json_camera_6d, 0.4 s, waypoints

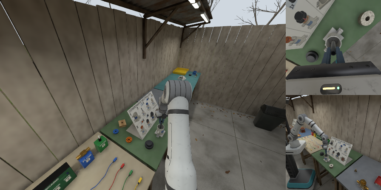R 164 239 883, 0 86 50, 97 -12 20, 15. Base. Camera 795, 0 -86 -51
{"arm": {"position": [0.164, 0.239, 0.883], "rotation": [-0.231, -0.491, 0.840, 0.973, -0.119, 0.198], "gripper": 0.015}, "base": [0.000, 0.000, 0.000]}

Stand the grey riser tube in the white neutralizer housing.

{"arm": {"position": [0.164, 0.276, 0.906], "rotation": [-0.231, -0.493, 0.839, 0.973, -0.120, 0.197], "gripper": 0.010}, "base": [0.000, 0.000, 0.000]}
